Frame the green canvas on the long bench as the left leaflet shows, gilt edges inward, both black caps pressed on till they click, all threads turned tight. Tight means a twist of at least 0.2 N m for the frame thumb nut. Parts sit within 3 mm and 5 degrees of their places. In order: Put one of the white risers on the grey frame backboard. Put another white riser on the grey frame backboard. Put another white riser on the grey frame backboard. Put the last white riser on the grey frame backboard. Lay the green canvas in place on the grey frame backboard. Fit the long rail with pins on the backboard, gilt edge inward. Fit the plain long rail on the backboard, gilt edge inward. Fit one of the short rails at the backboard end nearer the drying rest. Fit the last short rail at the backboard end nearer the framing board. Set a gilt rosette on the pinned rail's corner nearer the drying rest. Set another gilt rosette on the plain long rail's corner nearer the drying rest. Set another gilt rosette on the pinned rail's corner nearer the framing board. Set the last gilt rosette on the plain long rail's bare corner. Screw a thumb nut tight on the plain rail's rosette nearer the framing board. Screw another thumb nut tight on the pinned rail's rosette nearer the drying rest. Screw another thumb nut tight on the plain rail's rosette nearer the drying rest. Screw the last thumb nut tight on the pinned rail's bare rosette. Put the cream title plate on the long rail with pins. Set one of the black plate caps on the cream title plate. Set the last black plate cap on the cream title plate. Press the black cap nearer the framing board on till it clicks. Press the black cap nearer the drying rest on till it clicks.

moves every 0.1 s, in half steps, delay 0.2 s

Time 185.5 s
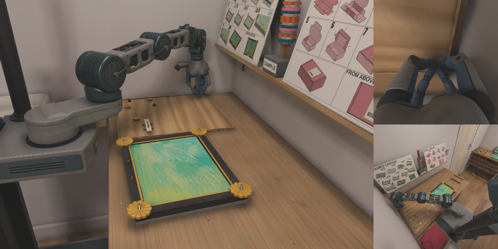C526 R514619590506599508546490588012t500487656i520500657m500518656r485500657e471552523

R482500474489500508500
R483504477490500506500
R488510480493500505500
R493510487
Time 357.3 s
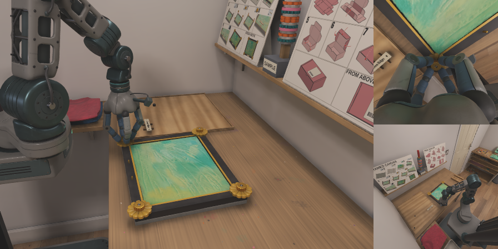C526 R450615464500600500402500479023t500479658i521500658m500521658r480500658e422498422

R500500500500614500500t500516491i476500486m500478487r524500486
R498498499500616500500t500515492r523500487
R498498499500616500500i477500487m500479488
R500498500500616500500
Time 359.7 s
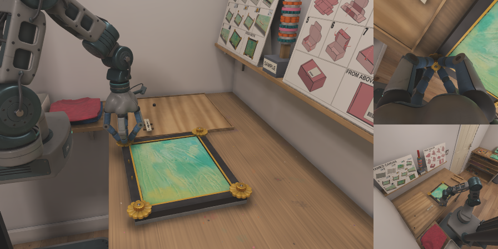C526 R450615464500600500493500400020t500481657i520500657m500519656r481500657e418502421

R500498500501528498500
hold
hold
Ri477499487r523499486
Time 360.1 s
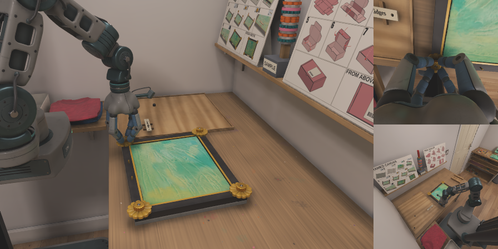C526 R450615464500600500462500407020t500481657i520500657m500519656r481500657e418502421

hold
R500496500
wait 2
Rt500507497i488499495m500489495r512499494
R500496500500498500500t500499500i499500500m500499500r499500500
R500496500500496500500t500498500i502500500m500502500r498500500
R500496500500488500500t500496500i504500500m500504500r496500500
R500496500500452500500t500495499i505500499m500506499r494500499
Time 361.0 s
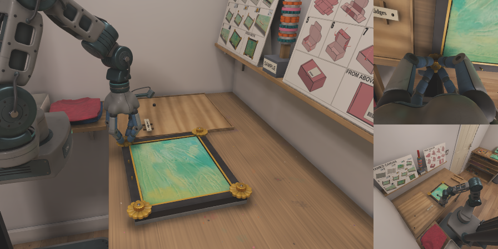C526 R450615464500600500463500407023t500479657i521500658m500521657r479500658e417502421

R500498500500412500500t500495500i505500500m500506500r494500500
R500500500500390500500m500503500r496500500
R500500500500384500500m500501501
R498500499500384500500
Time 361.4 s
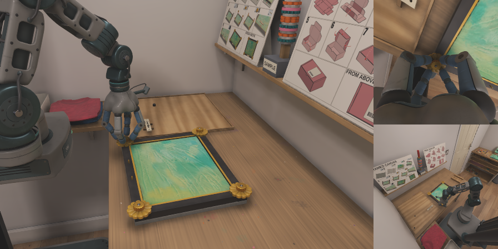C526 R451614465500600500506500400034t500474657i526500657m500527657r473500657e418502421

R500500500500384500500e502500501
R500500500500384500500
R500500500500386500500
R500500500500386500500
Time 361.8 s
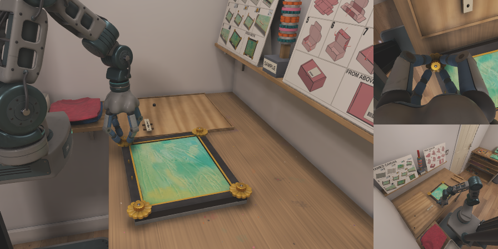C526 R451614464500600500578500438035t500473657i527500657m500527658r472500657e419501421

R500500500500384500500
R500500500498384499500
R500500500498386499500
R500500500500386500500
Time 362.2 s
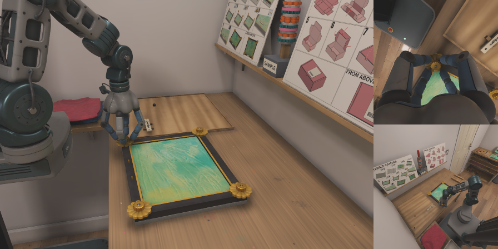C526 R450614464500600500597500526035t500473657i527500657m500527658r472500657e421500421

R500500500500384500500
R500500500500384500500
R500500500498384499500e499502502
R500500500500386500500
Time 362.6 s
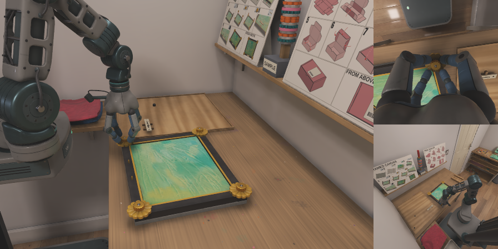C526 R450614464500600500546500589035t500473657i527500657m500527658r472500657e422499421

R500500500500386500500
R500500500500384500500
R500500500500384500500
R500500500500386500500
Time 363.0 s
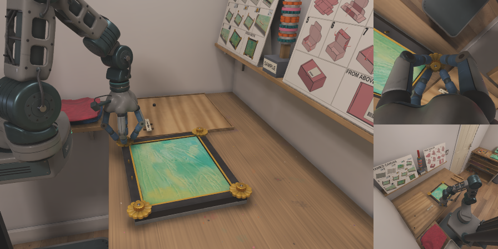C526 R450614464500600500475500597035t500473657i527500657m500527658r472500657e422499421

R500500500500386500500
R500500500501384498500
R500500500501384498500
R500502500500384500500
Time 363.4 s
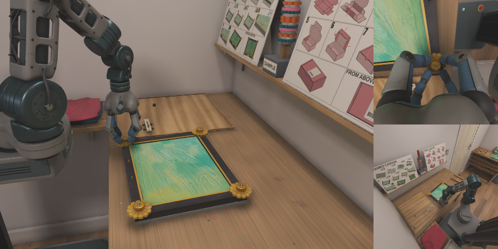C526 R450614464500600500407499537035t500473657i527500657m500527658r472500657e423498422

R500502500498386499500
R500502500500386500500
R500500500500392500500
R500500500500430500500
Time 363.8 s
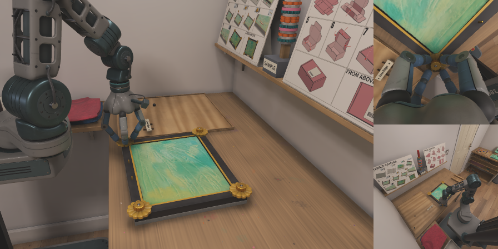C526 R450615464500600500410500457035t500473657i527500657m500527658r472500657e424498422

hold
R500500500501496498500
hold
R500500500
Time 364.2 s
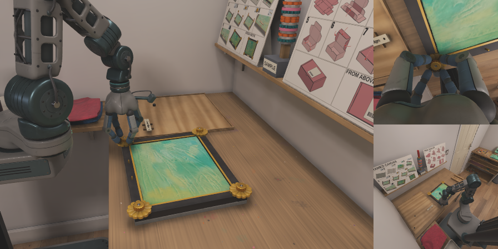C526 R450615464500600500427500431035t500473657i527500657m500527658r472500657e424497422

Rt500504501i495500500m500495500r504500500
hold
R500500500500502500500t500505500i495500500m500494500r504500500
R500500500500504500500t500506500i495500500m500494500r504500500
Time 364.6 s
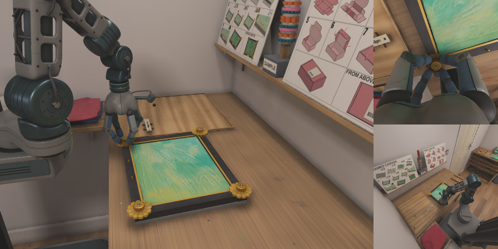C526 R450615464500600500428500431031t500475658i525500658m500525658r474500657e423497422

R500500500500530500500t500506500i495500500m500494500r504500500
R500500500500574500500t500501500i499500500m500499500r504500501
R500502500499606502500i500500499m500500499r505500500e496506500
R500508500499616502500t500504498i497500498m500496498r501500499
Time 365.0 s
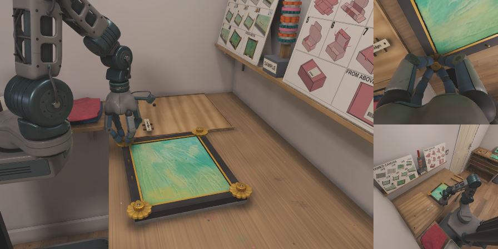C526 R451615464500600500413500451022t500479659i521500658m500521659r479500658e423497422

R498510499500618500500t500515493i479500490m500478489r517500490
R500514500500618500500t500526485i463500477m500463476r533500477
R498514499500618500500t500532479i455500466m500454465r542500467
R498514499500618500500i456500466m500455465
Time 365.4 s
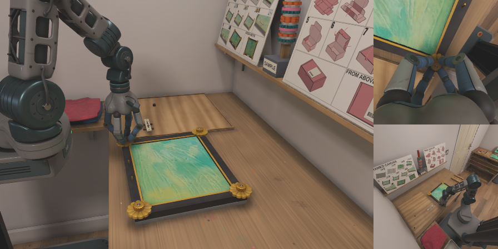C526 R451615464500600500405500533019t500481657i519500657m500519657r481500656e423498422

R500514500500618500500
R500514500500618500500
R500514500500618500500e499510506
R500514500500618500500
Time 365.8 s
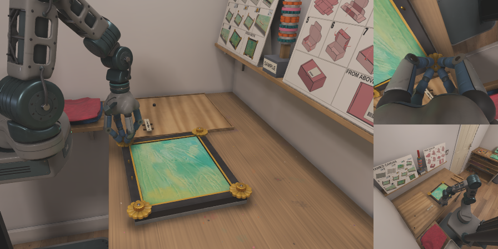C526 R451615464500600500462500592018t500482657i519500657m500519657r481500656e423498422

R500514500500618500500
R500514500499618502500
R500514500499620502500
R500514500500620500500
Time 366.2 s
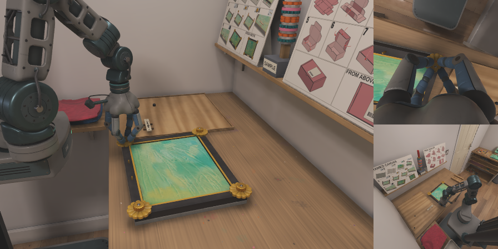C526 R451615464500600500534500594018t500482657i519500657m500519657r481500656e422499422

R500514500500620500500
R500514500499618502500e497510505
R500514500499620502500
R500514500499620502500
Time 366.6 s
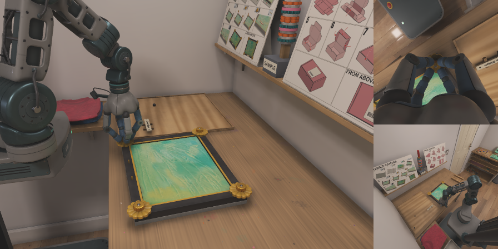C526 R451615464500600501596500527018t500482657i519500657m500519657r481500656e421500422

R500514500499620502500
R500514500499622502500
R500514500499624502500
R498514499501622503500e495510504
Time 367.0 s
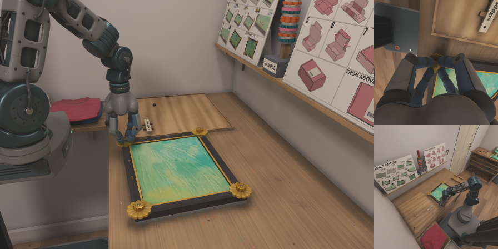C526 R451615465501600500584500446018t500482657i518500657m500519657r480500657e420501422

R498514499502622501500e492512502
R496514495500624500500
R490516497499598502500i468500474r547500465
R493520496498552503500t500524485i468500473
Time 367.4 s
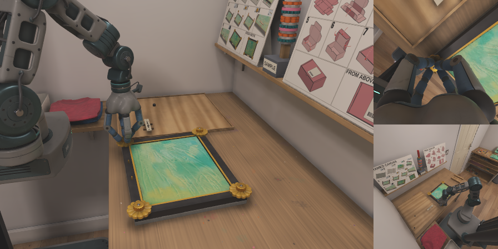C526 R452614465501600501515501401012t500488653i509500653m500518657r477500658e418502421

R494522499t500524484m500461469r539500470
hold
hold
Rt500521486i471500476m500465473r535500474
